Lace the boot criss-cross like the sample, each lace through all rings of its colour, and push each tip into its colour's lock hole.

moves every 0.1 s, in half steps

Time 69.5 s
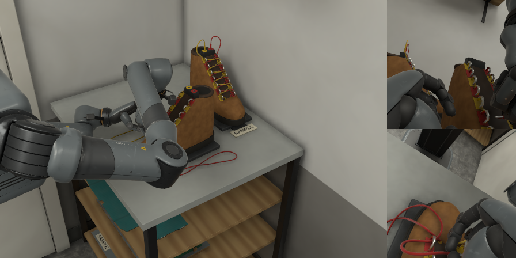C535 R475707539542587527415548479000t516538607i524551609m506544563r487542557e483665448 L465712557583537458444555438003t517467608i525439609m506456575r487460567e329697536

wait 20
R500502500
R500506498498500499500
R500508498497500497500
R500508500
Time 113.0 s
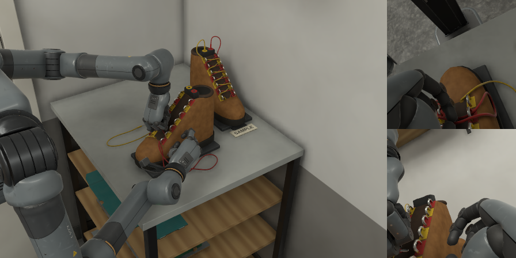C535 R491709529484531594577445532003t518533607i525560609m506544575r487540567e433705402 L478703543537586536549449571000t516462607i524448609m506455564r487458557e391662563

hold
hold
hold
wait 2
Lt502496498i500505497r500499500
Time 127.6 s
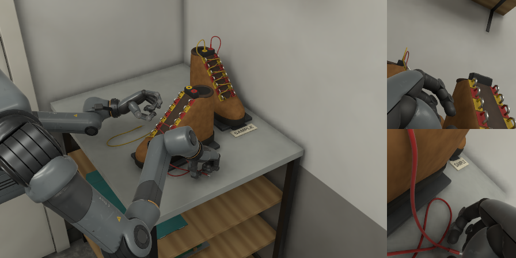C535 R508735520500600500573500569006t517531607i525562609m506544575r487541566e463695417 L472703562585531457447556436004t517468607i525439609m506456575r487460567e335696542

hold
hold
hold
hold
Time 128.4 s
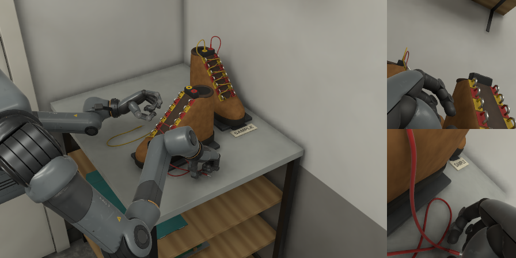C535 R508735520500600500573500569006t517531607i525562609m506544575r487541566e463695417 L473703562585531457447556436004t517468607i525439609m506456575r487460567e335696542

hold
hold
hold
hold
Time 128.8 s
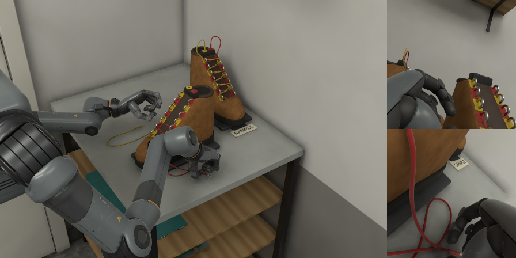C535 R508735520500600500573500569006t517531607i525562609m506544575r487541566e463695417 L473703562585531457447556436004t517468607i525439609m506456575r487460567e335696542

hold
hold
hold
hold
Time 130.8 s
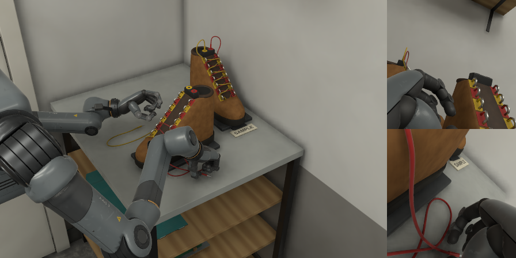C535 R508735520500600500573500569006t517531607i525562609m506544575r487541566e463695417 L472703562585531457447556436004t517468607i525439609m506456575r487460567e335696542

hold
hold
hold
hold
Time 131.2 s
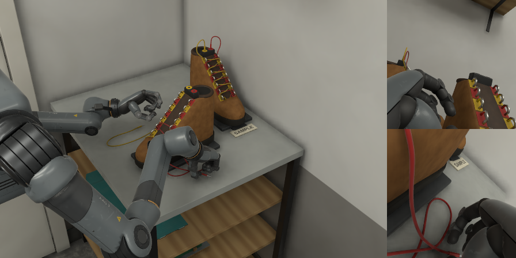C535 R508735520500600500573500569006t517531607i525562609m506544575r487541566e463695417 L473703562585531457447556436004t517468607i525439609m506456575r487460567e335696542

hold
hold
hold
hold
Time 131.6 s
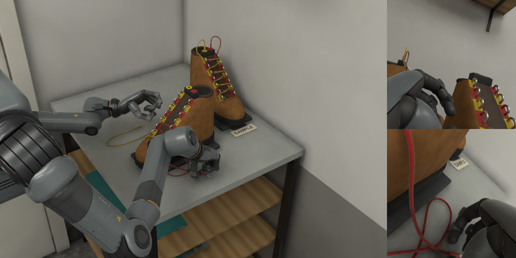C535 R508735520500600500573500569006t517531607i525562609m506544575r487541566e463695417 L473703562585531457447556436004t517468607i525439609m506456575r487460567e335696542

hold
hold
hold
hold
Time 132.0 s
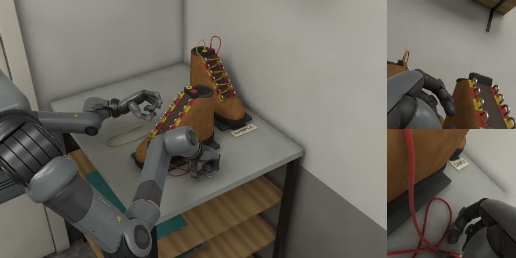C535 R508735520500600500573500569006t517531607i525562609m506544575r487541566e463695417 L473703562585531457447556436004t517468607i525439609m506456575r487460567e335696542

hold
hold
hold
hold
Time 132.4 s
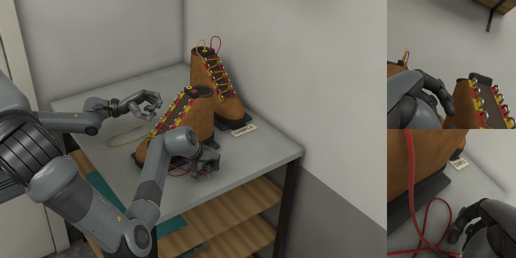C535 R508735520500600500573500569006t517531607i525562609m506544575r487541566e463695417 L472703562585531457447556436004t517468607i525439609m506456575r487460567e335696542

hold
hold
R500500500500502500500
R502500500500510500500
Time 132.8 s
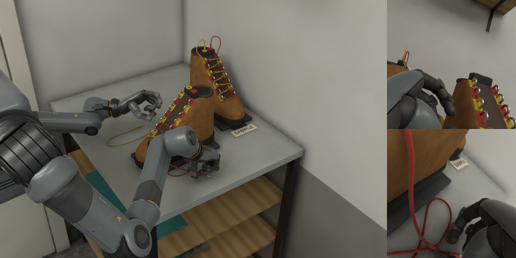C535 R508735520500600500573500568006t517531607i525562609m506544575r487541566e462695417 L473703562585531457447556436004t517468607i525439609m506456575r487460567e335696542

R504500499500518500500
R505500497500520500500
R505502497500516498500
R502508500500510498500
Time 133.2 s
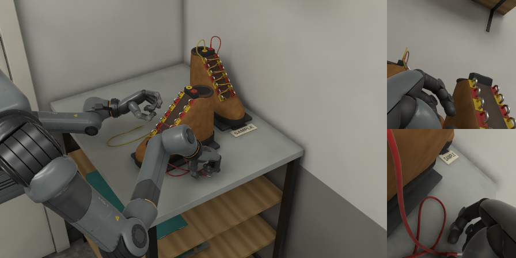C535 R509735520500600500581500559006t517531607i525562609m506544575r487541566e461697419 L472703562585531457447556436004t517468607i525439609m506456575r487460567e335696542

R500512500
R500508500
hold
hold
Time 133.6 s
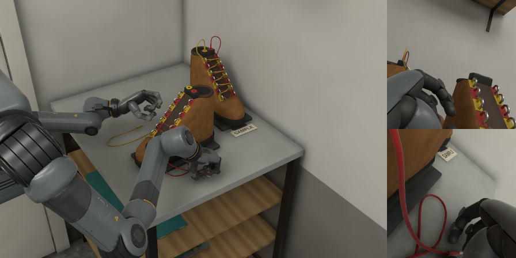C535 R509736520501600500582499557006t517531607i525562609m506544575r487541566e460697420 L472703562585531457447556436004t517468607i525439609m506456575r487460567e335696542

Rt500505500i499496500
hold
Ri499495500
Rt500502500i499495500
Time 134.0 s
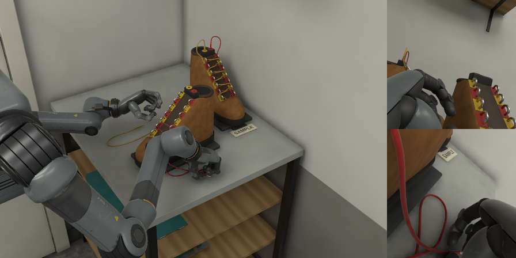C535 R509736520501600500582499557000t517535607i525559609m506544575r487541566e460697420 L472703562585531457447556436004t517468607i525439609m506456575r487460567e335696542

Rt500502500i499495500
Rt500502500i499495500
R500502500t500503500i499496500
Rt501503500
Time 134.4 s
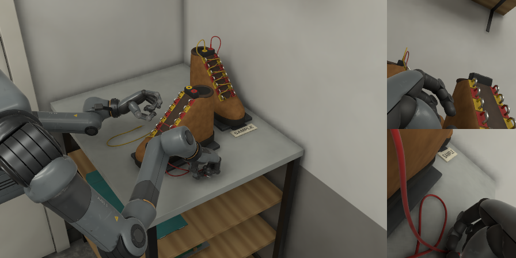C535 R509736520501600500582499557000t517537607i524553609m506544575r487541566e460697420 L472703562585531457447556436004t517468607i525439609m506456575r487460567e335696542

Rt501501499i500499499
Rt501504498i500495497m500500498r500500498
Rt501507497i499493496m500500497r500500497
Rm500500497
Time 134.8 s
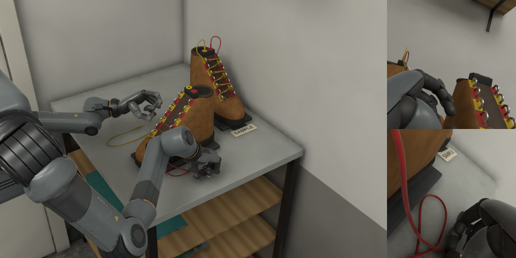C535 R509736520501600500582499557000t517538607i524552609m506544573r487541565e460697420 L472703562585531457447556436004t517468607i525439609m506456575r487460567e335696542

Rt501505498i499494497m500500497r500500497
Rt501503499i500496498m500500497r500500497
Rm500500497
hold
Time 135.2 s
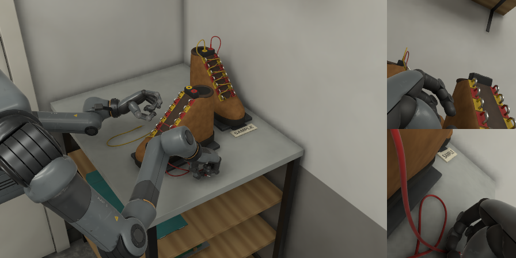C535 R509736520501600500582499557000t517538607i524552609m506544569r487541561e460697420 L472703562585531457447556436004t517468607i525439609m506456575r487460567e335696542

hold
R500496500500498500500
R500490498498494500500
R498478500493482498500
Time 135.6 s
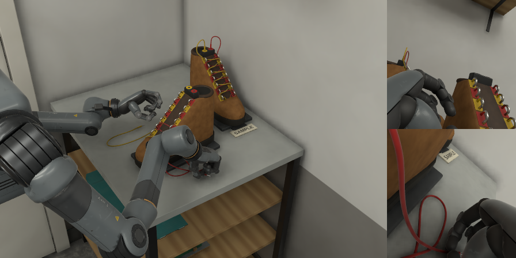C535 R509735520501600499580500560000t517538607i524552609m506544568r487541561e460697419 L473703562585531457447556436004t517468607i525439609m506456575r487460567e335696542

R494470501488468493500
R492468502481452490500 L500500500
R490470502479442489500
R490470502477438489500
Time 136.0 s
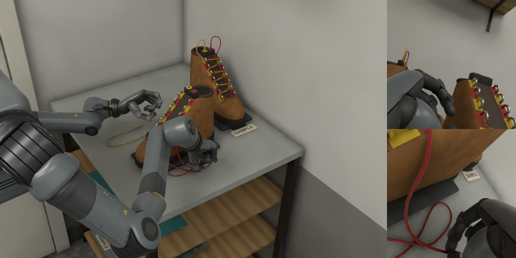C535 R508728520512598487552505585000t517538607i524552609m506544568r487541561e468691418 L473703562585531457447556436004t517468607i525439609m506456575r487460567e335696542

R490470500477438489500
R488470501477438489500
R488470501479438491500
R488470501480436493500
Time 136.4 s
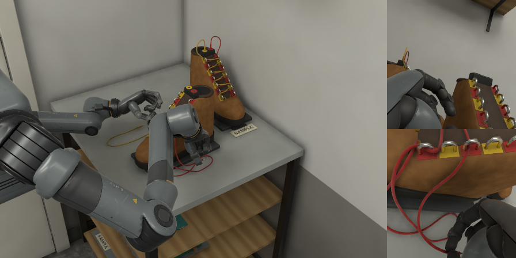C535 R506722520529594479509519598000t517538607i524552609m506544568r487541561e476683418 L473703562585531457447556436004t517468607i525439609m506456575r487460567e335696542

R490470500480436493500
R490468500480436493500
R490466500482436494500
R490466500485434496500
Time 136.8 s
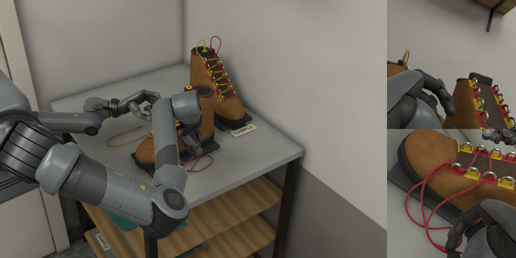C535 R504714520543589484463534587000t517538607i524552609m506544568r487541561e483674420 L473703562585531457447556436004t517468607i525439609m506456575r487460567e335696542

R490464500485434497500
R488462501485434497500
R486462503487434497500
R481462507487434499500
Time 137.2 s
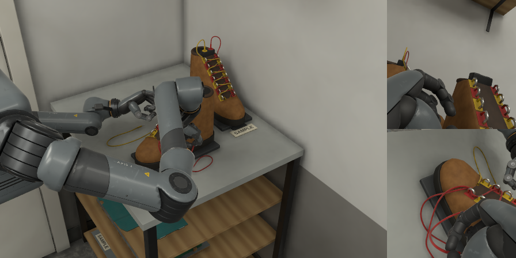C535 R501706521550586499428543554000t517538607i524552609m506544568r487541561e488666423 L473703562585531457447556436004t517468607i525439609m506456575r487460567e335696542

R476462512487434499500
R469466518489434497500
R462470522488434495500
R455476527484436494500
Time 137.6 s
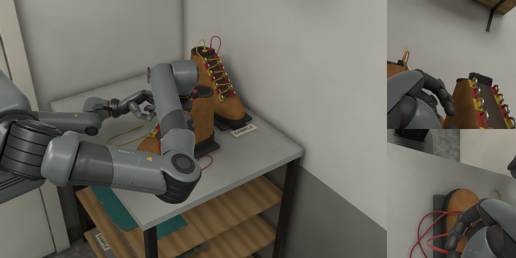C535 R494699525550585516413549508000t517538607i524552609m506544568r487541561e490660431 L473703562585531457447556436004t517468607i525439609m506456575r487460567e335696542

R449484537482442494500
R449494545486456495500
R457502550489470497500
R467506551
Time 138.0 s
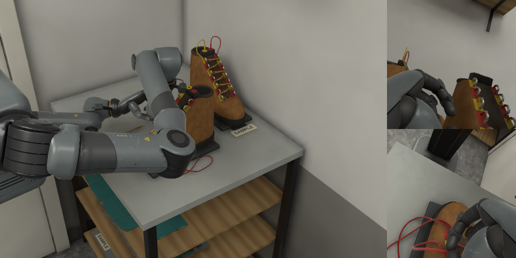C535 R484698536547586521417551477000t517538607i524552609m506544568r487541561e487656446 L472703562585531457448556436004t517468607i525439609m506456575r487460567e335696542

R477508549498496500500
R487506540
R497502530
R504500516
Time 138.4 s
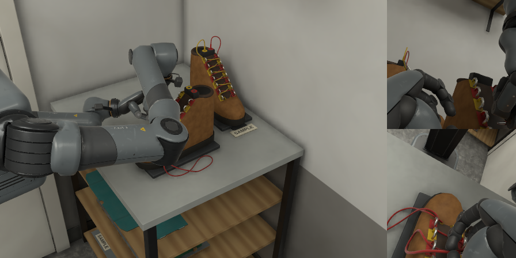C535 R481699544546586521417551476000t517538607i524552609m506544568r487541561e483655455 L472703562585531457447556436004t517468607i525439609m506456575r487460567e335696542

R506498507
hold
hold
hold
R500502500502500500500
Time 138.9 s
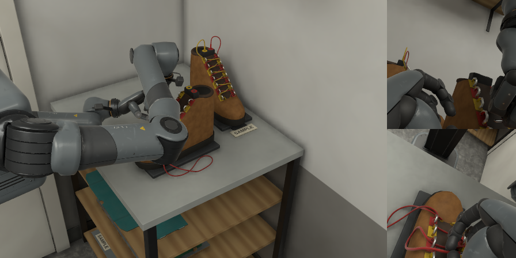C535 R482699544546586521417551476000t517538607i524552609m506544568r487541561e483654456 L473703562585531457447556436004t517468607i525439609m506456575r487460567e335696542

R500506500
R502508500502502501500
R502508500504502501500
R502506501504500501500 L500500500498500500500
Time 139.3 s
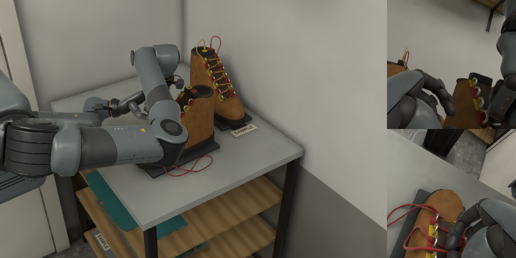C535 R482700544546586523417551478000t517538607i524552609m506544568r487541561e483655455 L473703562585531457447556436004t517468607i525439609m506456575r487460567e335696542

R503500503
R505494505
R505494505
R507494502 L500498500499500502500
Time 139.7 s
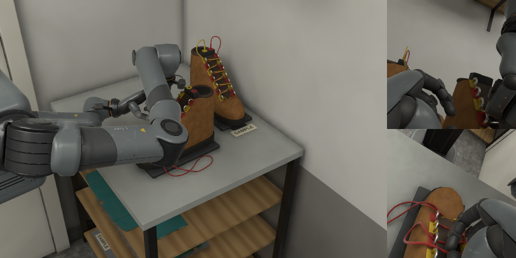C535 R483700545546586524417551478000t517538607i524552609m506544568r487541561e483655455 L473703562585530457447555436004t517468607i525439609m506456575r487460567e335696542

R507492502
R507492504
R505494505 L500500500
R505496505
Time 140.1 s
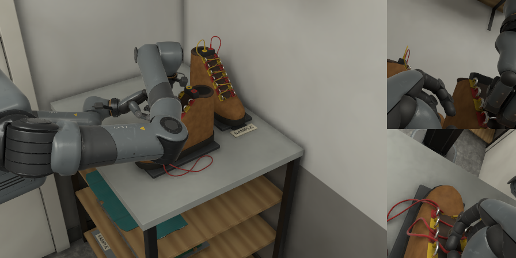C535 R485698546546586524417551478000t517538607i524552609m506544568r487541561e483654456 L473703562585531457447554435004t517468607i525439609m506456575r487460567e335696543

R505500505 L500500500498500500500
hold
R500502502
R497500503
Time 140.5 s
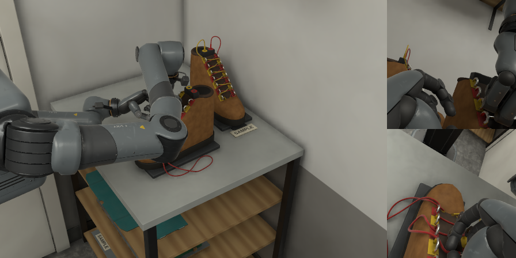C535 R486698547546586524417551478000t517538607i524552609m506544568r487541561e483654457 L473703562585531456447554435004t517468607i525439609m506456575r487460567e335696543

R495500505
R494500508 L500500500499500502500
R494502508
R493502506
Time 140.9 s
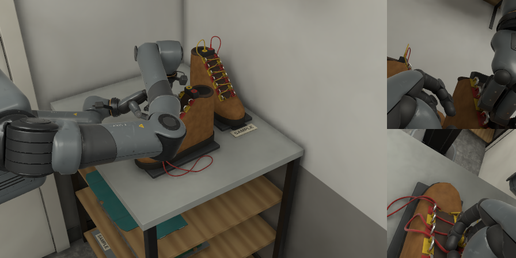C535 R484699549546586524417551478000t517538607i524552609m506544568r487541561e482653459 L473703562584531456446553434004t517468607i525439609m506456575r487460567e334696543

R493500506 L500498500
R494500508 L500498500498500500500
R492500508
R492500508
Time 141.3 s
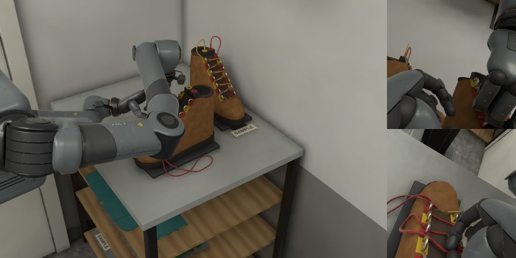C535 R483699550546586524417551478000t517538607i524552609m506544568r487541561e481653460 L473703562584531456446552434004t517468607i525439609m506456575r487460567e334695543

R493500506
R497500503
R499500502
hold
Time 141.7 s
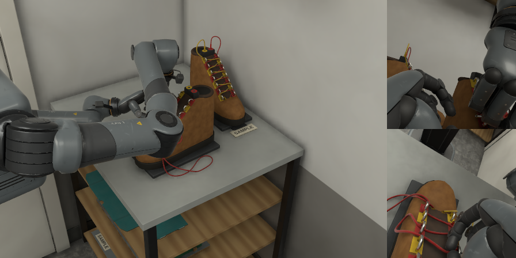C535 R482699551546586524417551478000t517538607i524552609m506544568r487541561e480653461 L473703562584531456446552434004t517468607i525439609m506456575r487460567e334695543

hold
L521486478500502500500
L541474459
L537480464
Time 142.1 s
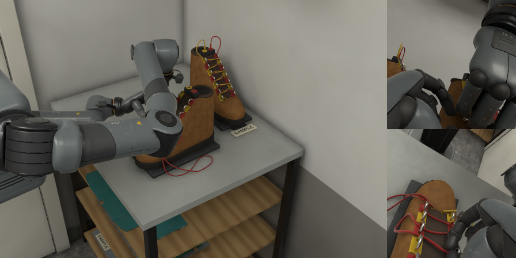C535 R482699551546585524417551478000t517538607i524552609m506544568r487541561e480653461 L477700558584531455445552434004t517468607i525439609m506456575r487460567e338698541

Rt501504498i500495497m500500499r500501499 L518494481
Rm500500498r500501498 L506498492
R498500500m500500497r500501497 L501498498
Rt501505498m500500497 L501500498
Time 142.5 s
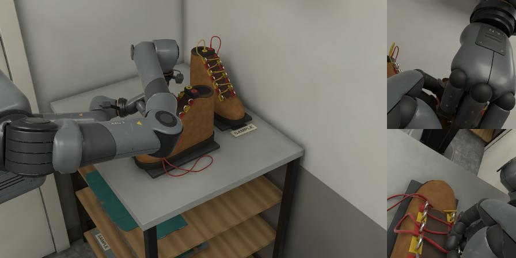C535 R482699551546586524417551478000t517538607i524552609m506544566r487542559e480653461 L480699555584531455445552434004t517468607i525439609m506456575r487460567e340699539

hold
Ri499494497m500501498r500501499 Lt500496500i500505500
hold
Rr500501499 Li500505500
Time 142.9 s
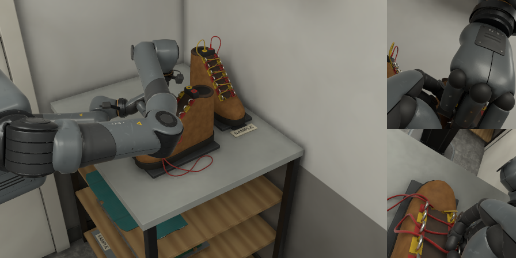C535 R482699551546586524417551478000t517538607i524552610m506545563r486543557e480653461 L480699555584531455445552434000t518465607i525443609m506456575r487460567e340699539

Ri499494496 Lt500497500i500505500
Rt501506498 Li500505500
Lt500497501i500504500
Rt501506497 Lt499500500i500501499
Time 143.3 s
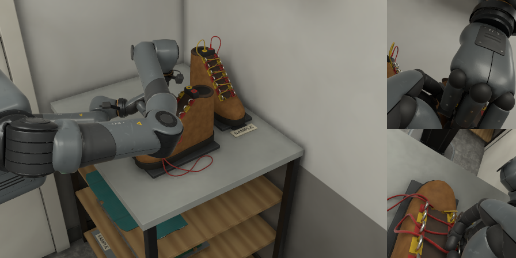C535 R482699551546586524417551478000t517538608i524552610m506545563r486543557e480653461 L480699555584531455445552434000t518463607i524447609m506456575r487460567e340699539

Rt501505498 L502500500t500498498i500503497m500500497r500500498
Rt501504498i500495497m500499502r500499501 Lt501495497i500505496r500500497
Rt501505498r500499502 Lt501495497m500500497r500500497
Ri499494496 Lt501495498m500500497r500500497
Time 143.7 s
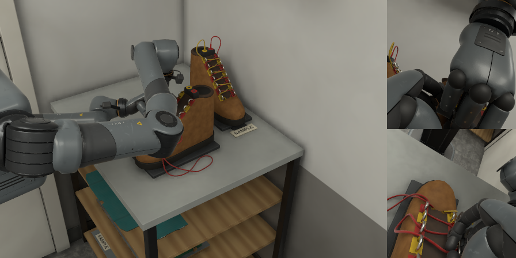C535 R482699551546586524417551478000t517538607i524552610m506544565r487542558e480653461 L480699555584531455445552434000t518462606i524448608m506456572r487460564e340699539

Rt501506497 Lt500498500i500503499m500500497r500500497
Rt501504498i500495497 Lt500499500i500502499m500500497r500500497
Rm500500501 Lm500500497r500500497
Lm500500497r500499498
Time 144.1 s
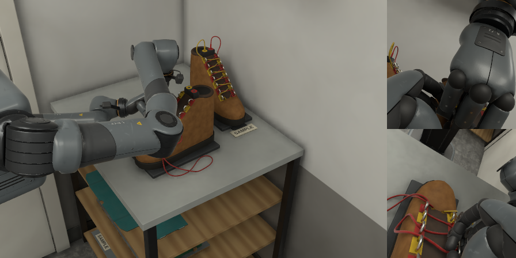C535 R482699551546586524417551478000t517538608i524552610m506544565r487542559e480653461 L480699555584531455445552434000t518462607i524448609m506456569r487460561e340699539

hold
Rt501506498i499494496
Rt501505497m500500501r500499501
Rt501502499i500499498m500500504r500499504
Rt500499500i500504499m500500506r500499505
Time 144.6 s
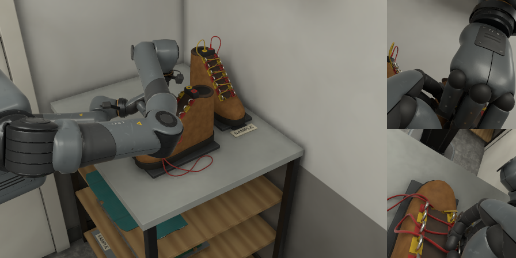C535 R482699551546586524417551478000t517538607i524553609m506544569r487541561e480653461 L480699555584531455445552434000t518462607i524448609m506456566r487459559e340699539

Rt500497500i500505499m500500506r500500506
Rt500497500i500505499m500500505r500499505
Ri500503500
Ri500501500
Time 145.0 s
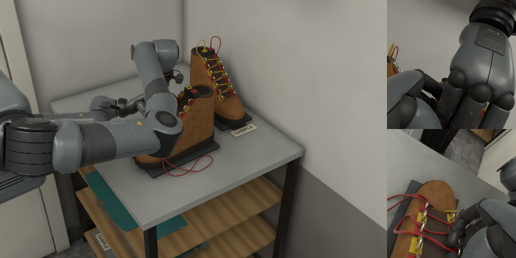C535 R482699551546586524417551478000t517535607i525558609m506544575r487540567e480653461 L480699555584531455445552434000t518462607i524448608m506456566r487459559e340699539

R499496496
R500492490t500497500i500502500
R502486481 L499500502501498504500
R507482469506504507500 L498498500505488513500
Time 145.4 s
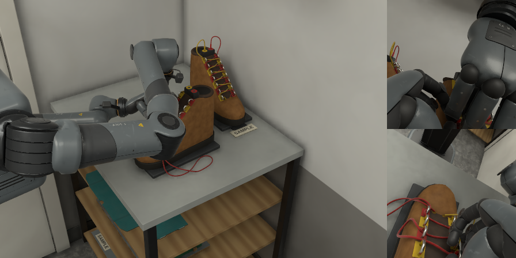C535 R482697548546586524416551479002t517533607i525560609m506544575r487540567e482653459 L480700555584534457445551434000t518462607i524448608m506456566r487459559e340699539

R515482459514508517500 L500494498509476529500
R525484451524514529500 L499492496513462546500t501498499i500503499e537542390
R534488446535520541500 L497492497519452561500t501497499r500499499e557532406
R540492443542524547500 L496494501519446568500t501496499i500504498m500500499e569510469
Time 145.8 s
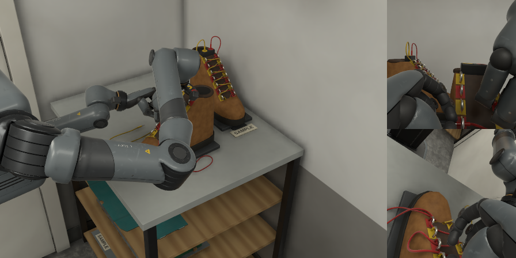C535 R487694538527588539405530499003t517533607i525560609m506544575r487540567e487660441 L478700556573567486450538422000t518462607i524448609m506456566r487458559e347707520

R542494444545526551500 L498494500519444568500t501496498i500505497m500500498r500499498e581490538
R539494449545526551500 L499494502519448561500t501495498e592480558
R536496452543524549500 L497494505517456552500t501494497i500506496m500499498e591474552
R531498457537520542500 L500494500511470536500e569474539
